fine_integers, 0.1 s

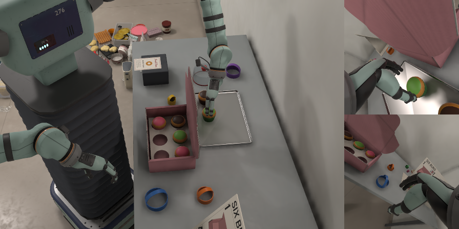R 436 -149 1011, 6 5 -100, 80 60 7, 55, tips 13 5 105, 18 73 106, 3 73 106. L 415 357 901, 0 0 -100, -56 83 0, 65, tips 13 0 105, 18 -78 105, 3 -78 105. Base. Camera 970 -377 1880, -48 46 -75, 71 71 -2
43553,-14857,101112,13877,27805,1038,5520,1263,533,10505,1774,7296,10558,348,7329,10585,41462,35681,90116,9236,-29988,-11,6476,1278,-48,10468,1751,-7786,10526,302,-7783,10537,0,0,0

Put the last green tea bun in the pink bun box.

43572,-14856,101111,13875,27808,1043,5526,1267,511,10502,1770,7317,10557,352,7350,10587,41521,35841,88456,9254,-29991,-7,6504,1285,-38,10469,1749,-7806,10524,306,-7723,10540,-2,9,-3
